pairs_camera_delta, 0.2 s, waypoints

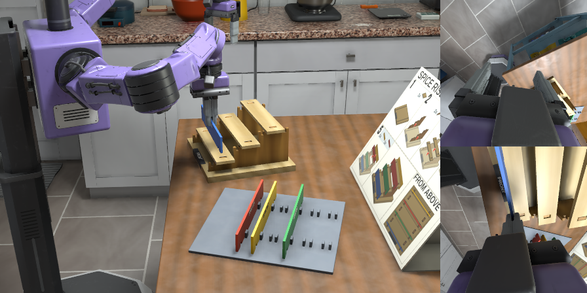R -24 -69 1470, 3 91 40, 98 -12 19, 4. L 5 -365 1881, 3 91 42, 78 24 -58, 94. Base. Camera 689, -2 -91 -41

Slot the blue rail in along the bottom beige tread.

R: position x=-20 y=+9 z=+48 rotation rx=+0.6 ry=-1.8 rz=-0.2 grip=-4 | L: position x=+0 y=+0 z=+0 | base forward=+0 left=+0 turn_left=+0.0
